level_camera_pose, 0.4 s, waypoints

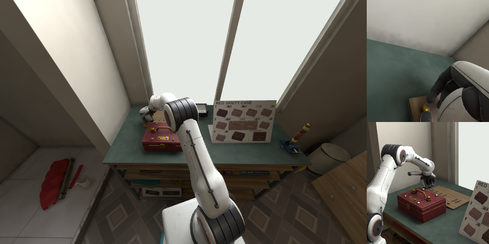R -291 692 738, -2 100 2, -76 -3 66, 7, tips 24 46 154, 25 88 156, 9 61 105, -14 57 94, -30 55 84. Base. Camera 708, 0 68 74, 100 0 0
R427673434498600502424497566007t500500500i500500500m500500500r500500500l500500500 B500500500

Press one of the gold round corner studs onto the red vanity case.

R427673435498600502425497566004t500503500i500496500l500500499
